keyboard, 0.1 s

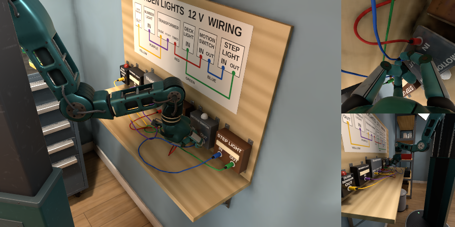R 100 627 755, 56 78 27, 71 -62 33, 21, tips 0 29 104, 12 7 149, -11 6 149. Base. Camera 690, 2 56 83, 100 -3 0

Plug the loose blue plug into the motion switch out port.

> d1 x15
